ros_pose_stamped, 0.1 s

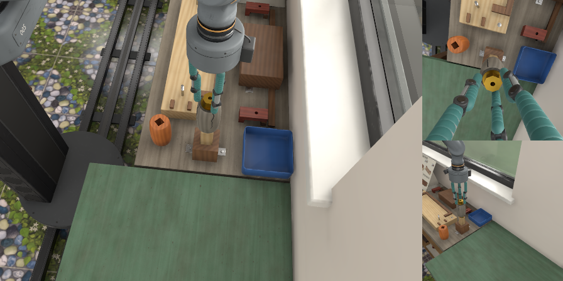R 554 -84 250, 0 0 -100, 56 83 0, 40. Base. Camera 564 -538 872, 0 49 -87, 99 9 5
pose: {position: {x: 0.5544, y: -0.0837, z: 0.2498}, orientation: {x: 0.295, y: 0.956, z: 0.000, w: 0.001}}
gripper: {position: 0.0395}
base: {forward: 0.0000, left: 0.0000, turn_left: 0.000}

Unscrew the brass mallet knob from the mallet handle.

pose: {position: {x: 0.5544, y: -0.0836, z: 0.2498}, orientation: {x: 0.533, y: 0.846, z: 0.000, w: 0.001}}
base: {forward: 0.0000, left: 0.0001, turn_left: 0.000}
